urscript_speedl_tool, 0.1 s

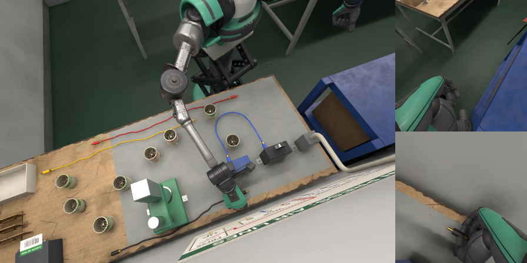R 110 809 61, 20 96 22, 36 14 -92, 0, tips 19 36 106, 18 57 108, 6 44 64, -10 41 58, -21 40 52. L 604 628 718, 26 86 -44, -17 -40 -90, 13, tips 17 -27 106, 17 -67 107, 7 -43 74, -10 -41 66, -22 -39 59. Base. Camera 1609, -7 92 39, 100 8 0

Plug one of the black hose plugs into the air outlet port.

speedl(in_tool([0.021, -0.013, -0.075, 0.01, -0.01, 0.24]), a=5) # right
rq_move(255) # right
set_thumb([0.000, 0.000, 0.000]) # right
set_index([0.000, 0.000, 0.000]) # right
set_middle([0.000, 0.010, -0.005]) # right
set_ring([-0.008, 0.016, -0.013]) # right
set_little([0.000, 0.000, 0.000]) # right
speedl(in_tool([0.000, 0.000, 0.000, 0.00, 0.00, 0.00]), a=5) # left
rq_move(219) # left
set_thumb([0.000, 0.000, 0.000]) # left
set_index([0.000, 0.000, 0.000]) # left
set_middle([0.000, 0.000, 0.000]) # left
set_ring([0.000, 0.000, 0.000]) # left
set_little([0.000, 0.000, 0.000]) # left
set_base([0.000, 0.000, 0.00])
